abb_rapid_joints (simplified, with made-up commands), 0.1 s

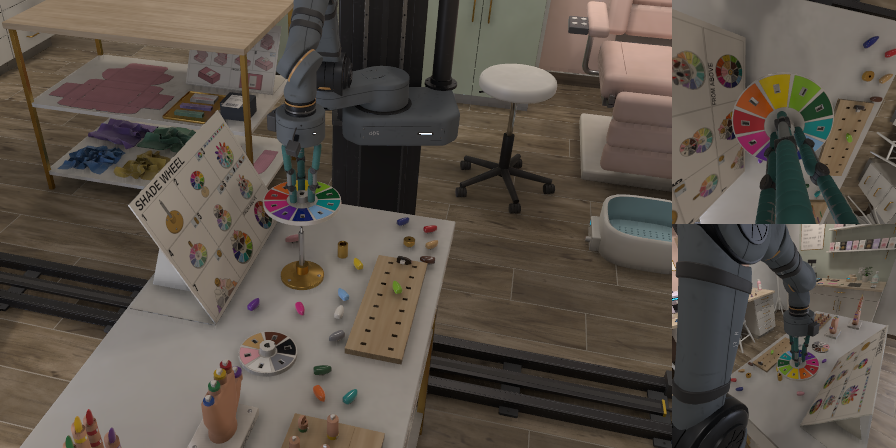R joints 65 -55 19 105 -18 66 118, 461 -197 164, -1 0 -100, -57 82 0, 29. Torso joints 702. Base. Camera 1769 -139 985, -82 1 -57, 1 100 1
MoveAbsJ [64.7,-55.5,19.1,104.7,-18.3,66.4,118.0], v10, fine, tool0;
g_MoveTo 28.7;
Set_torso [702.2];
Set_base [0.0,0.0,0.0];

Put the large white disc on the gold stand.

MoveAbsJ [60.7,-51.4,23.6,97.0,-19.6,70.2,116.7], v400, fine, tool0;
g_MoveTo 0.0;
Set_base [0.0,-0.2,0.0];
